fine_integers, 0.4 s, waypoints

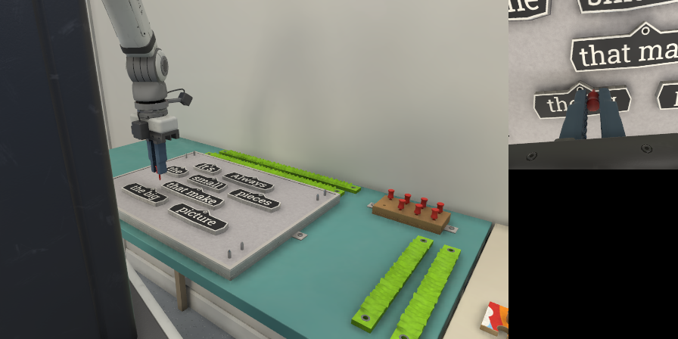R 376 -306 885, 0 -1 -100, -97 -24 0, 12. Base. Camera -386 -16 1183, 75 -55 -36, -59 -81 0
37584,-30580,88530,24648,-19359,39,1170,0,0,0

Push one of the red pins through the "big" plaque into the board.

39070,-29088,87030,24699,-19390,59,20,11,0,5
